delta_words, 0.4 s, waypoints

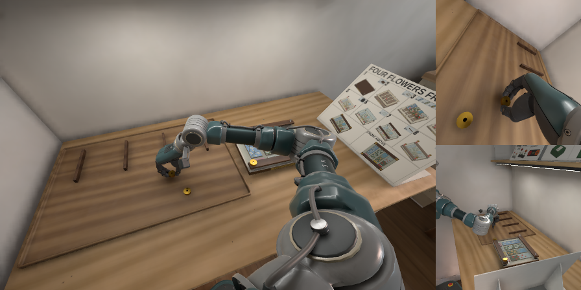R -169 525 362, 0 100 -1, -100 0 6, 18, tips 15 30 124, 24 62 125, 7 62 125, -10 40 59, -21 39 54. Base. Head -38 46. Camera 559, 0 72 69, 100 0 0

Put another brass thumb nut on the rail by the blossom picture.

R right 31 up 56 away 13 ccw 8 close 15t501513496i499495498m500493497r499502496l500502497 B500500500
